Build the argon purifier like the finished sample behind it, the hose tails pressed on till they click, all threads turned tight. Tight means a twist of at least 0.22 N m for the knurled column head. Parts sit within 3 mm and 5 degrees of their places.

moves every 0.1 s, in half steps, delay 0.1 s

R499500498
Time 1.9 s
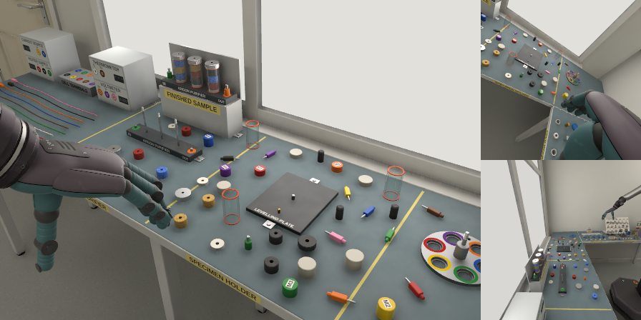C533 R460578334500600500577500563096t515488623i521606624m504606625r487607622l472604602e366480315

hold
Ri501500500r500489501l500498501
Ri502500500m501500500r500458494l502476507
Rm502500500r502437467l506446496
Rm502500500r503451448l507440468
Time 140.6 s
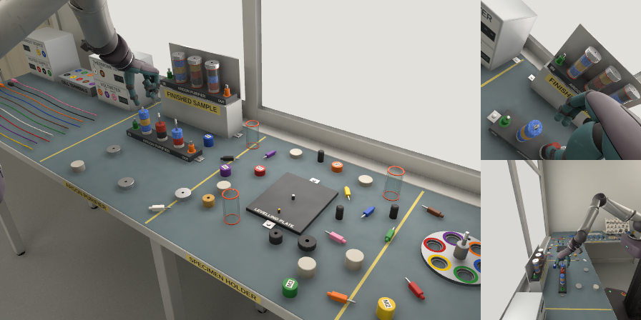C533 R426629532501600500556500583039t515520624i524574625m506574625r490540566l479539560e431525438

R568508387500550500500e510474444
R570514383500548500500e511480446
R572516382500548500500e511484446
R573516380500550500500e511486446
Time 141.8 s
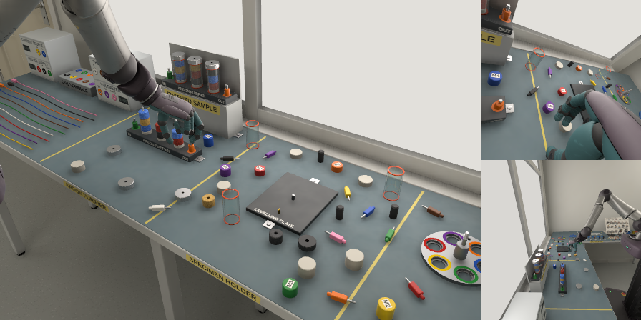C533 R461635476500600500599500514039t515520624i524574625m506574625r490540566l479539560e436517410

R564528393500550500500
R556546407500544500500
R545568425500532500500
R532582446500520500500
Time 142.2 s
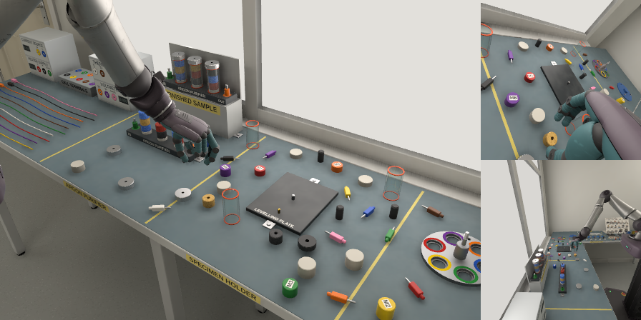C533 R471640460500600500599500488039t515520624i524574625m506574625r490540566l479539560e439521405

R517580468e537566500
R507562484
R501536493
hold
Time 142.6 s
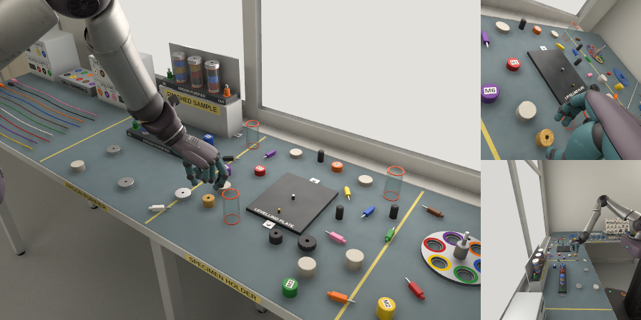C533 R474652455499600500598501482039t515520624i524574625m506574625r490540566l479539560e444530405

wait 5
R498498501
hold
hold
R500516500
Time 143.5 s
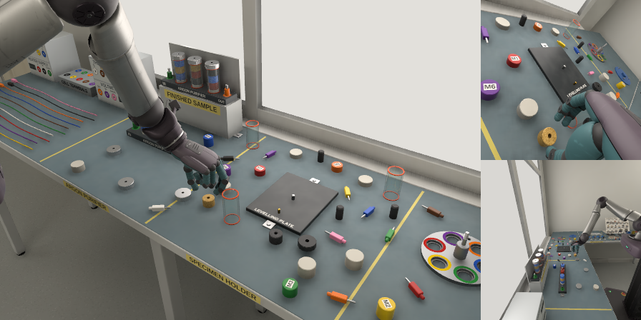C533 R474654455500600500598500482039t515520624i524574625m506574625r490540566l479539560e444530405

R503532498
R503548498
R502550499t500504500i500496500m500496500
R500538500
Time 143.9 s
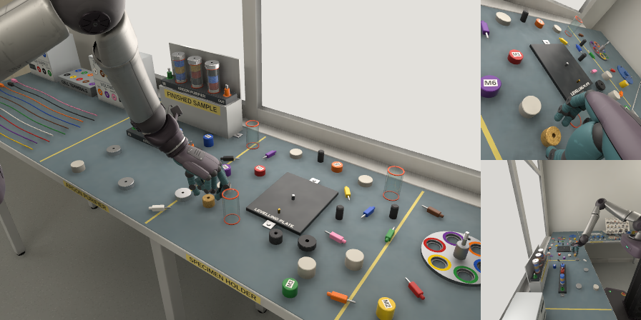C533 R475659455500600500598500482037t515521624i524573625m506573625r490540566l479539560e446535407

R497524499t500504500i500496500m500496500
Rt500504500i500496500m500496500
Ri500496500m500496500
Rt500503500i500496500m500496500
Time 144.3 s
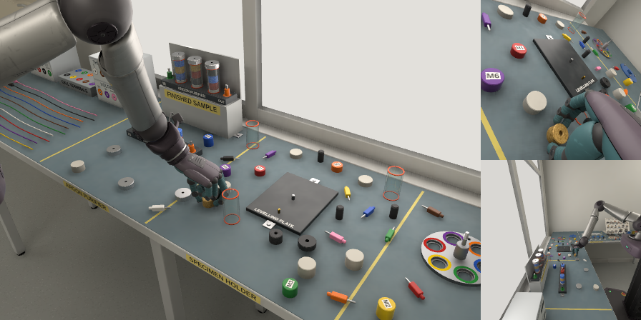C533 R475663455500600500598500482026t515526624i524567625m506567625r490540566l479539560e447538408

Rt500499500i500495500m501500500
R499498498i500495500m500501500
Rt500502500i499500500m500499500
Rt500508498i499499499m500496499r500500499l500500499
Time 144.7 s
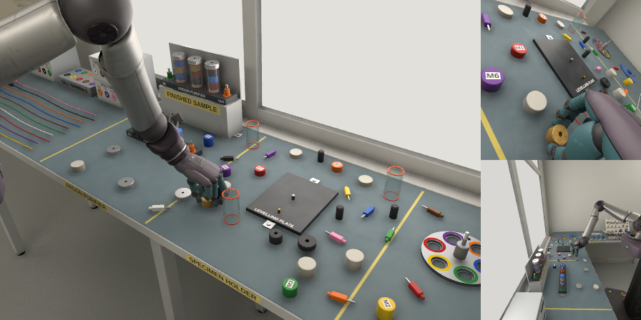C533 R475663455500600500598500482026t515524624i524564626m506567625r490540566l479539560e447538408

Rt501511498m500495499r500500497l500500497
R499490498t500508498i500497499m500497499
R498472501t500508498i500496499m500496498r500500497l501500497
R493444508t500509498i499495499m500495498r500500497e484458493
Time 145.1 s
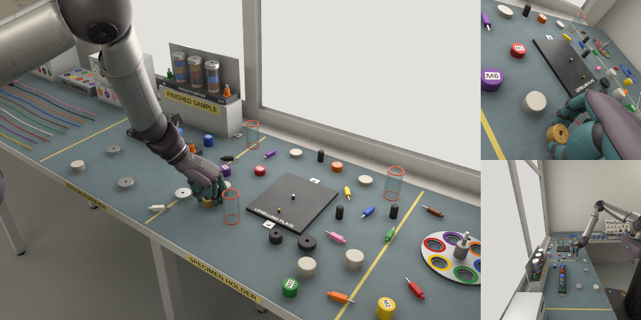C533 R475661455500600500598500482023t515527624i524565625m507567625r490540562l479539557e446537407

R487414521500498500500t501509498l501501498e472436495
R476402539500490500500m499494498r500500497l500500498e465428499
R466406558500474500500t501510498l500500498e463430507
R454424578500460500500r500501497l500500498e468446516
